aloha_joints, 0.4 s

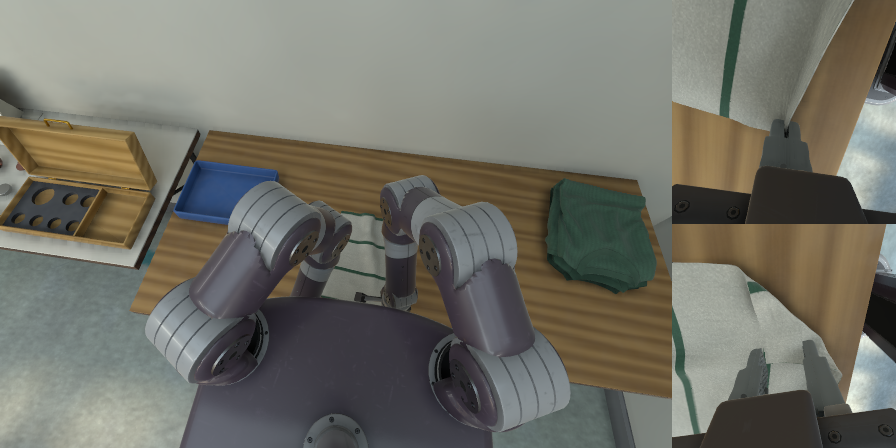R joints -25 68 49 87 0 -24 105, 237 -108 62, 0 0 -100, -98 -18 0, 36. L joints -31 68 70 68 1 -35 -61, 211 101 30, 13 -7 -99, -99 1 -13, 2. Torso joints 968. Base. Head 8 62. Camera 6 9 1025, 46 7 -88, 14 -99 0
[-0.543, 1.187, 1.217, 1.193, 0.021, -0.605, -1.064, 0.02, -0.428, 1.193, 0.848, 1.522, -0.006, -0.420, 1.828, 0.38, 0.968, 0.000, 0.000, 0.000, 0.141, 1.082]

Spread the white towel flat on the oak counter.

[-0.543, 1.187, 1.217, 1.193, 0.020, -0.604, -1.064, 0.00, -0.452, 1.207, 0.843, 1.502, -0.006, -0.407, 1.545, 0.38, 0.968, 0.000, 0.000, 0.000, 0.141, 1.082]
